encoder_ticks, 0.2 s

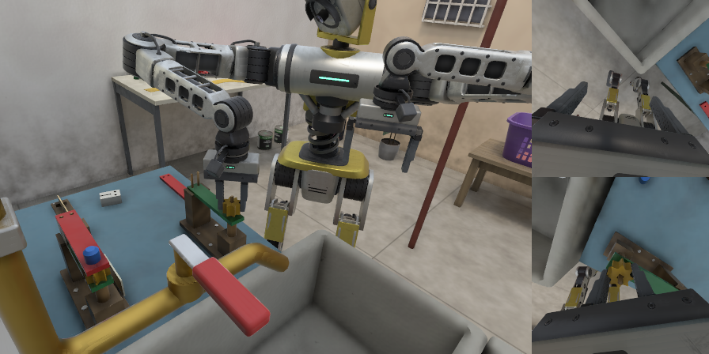R joints 100 46 -109 118 -89 77 59, 380 -165 156, 0 0 -100, 20 -98 0, 38. L joints 109 42 -89 131 -70 91 -91, 294 121 278, 0 0 -100, 0 -100 0, 110. Torso joints 423. Base. Camera 942 42 568, -85 -20 -49, -26 96 6
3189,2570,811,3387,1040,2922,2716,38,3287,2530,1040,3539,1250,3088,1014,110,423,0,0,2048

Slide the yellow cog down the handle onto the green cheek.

3178,2568,806,3385,1026,2912,2719,28,3287,2530,1040,3539,1250,3088,1014,110,423,0,0,2048
